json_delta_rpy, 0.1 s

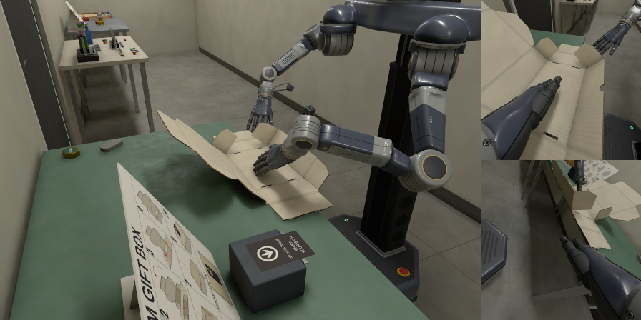R 304 -333 738, 1 2 -100, 62 79 3, 29, tips 56 104 75, 27 143 96, 4 153 102, -17 142 101, -40 123 85. L 422 78 802, -50 -22 -83, -61 78 16, 30, tips 56 -104 74, 27 -144 97, 4 -154 102, -18 -146 97, -40 -123 85. Base. Camera 900 875 1328, -33 -82 -48, -93 38 -2

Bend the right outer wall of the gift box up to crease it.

{}
